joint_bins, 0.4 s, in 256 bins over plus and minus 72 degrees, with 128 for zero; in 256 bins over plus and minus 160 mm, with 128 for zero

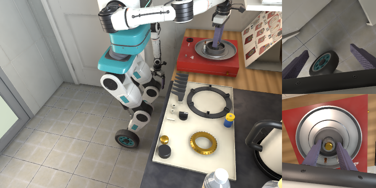R joints 97 -5 -98 56 -79 87 -103, 524 54 909, 0 0 -100, -30 -95 0, 46. L joints 6 19 -96 22 108 -6 50, 100 318 288, -2 -6 -100, 88 -48 1, 128. Torso joints 319. Base. Camera 463 -1016 1512, -27 67 -69, 95 30 -8

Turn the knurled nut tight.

127 128 129 128 127 129 46 92 128 128 130 127 129 128 126 255 128 128 128 128
